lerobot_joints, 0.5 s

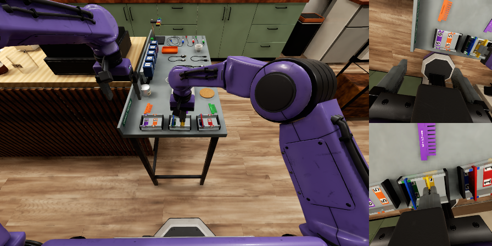R joints 126 -13 28 69 1 -69 58, 558 5 42, 0 0 -100, -4 -100 0, 3. L joints 157 4 10 89 16 -81 33, 529 206 205, 0 0 -100, 0 -100 0, 94. Torso joints 692. Camera 126 0 551, 62 -1 -78, -1 -100 0
{"right_j1.pos": 126.2, "right_j2.pos": -13.0, "right_j3.pos": 28.1, "right_j4.pos": 69.1, "right_j5.pos": 1.0, "right_j6.pos": -68.7, "right_j7.pos": 57.5, "right_grip.pos": 3, "left_j1.pos": 156.6, "left_j2.pos": 3.5, "left_j3.pos": 9.6, "left_j4.pos": 89.3, "left_j5.pos": 15.5, "left_j6.pos": -80.7, "left_j7.pos": 33.2, "left_grip.pos": 100, "t1.pos": 691.5}

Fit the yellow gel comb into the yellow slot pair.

{"right_j1.pos": 125.5, "right_j2.pos": -13.5, "right_j3.pos": 27.7, "right_j4.pos": 68.6, "right_j5.pos": 0.9, "right_j6.pos": -68.8, "right_j7.pos": 57.8, "right_grip.pos": 25, "left_j1.pos": 156.5, "left_j2.pos": 3.5, "left_j3.pos": 9.6, "left_j4.pos": 89.3, "left_j5.pos": 15.5, "left_j6.pos": -80.7, "left_j7.pos": 33.2, "left_grip.pos": 100, "t1.pos": 691.5}
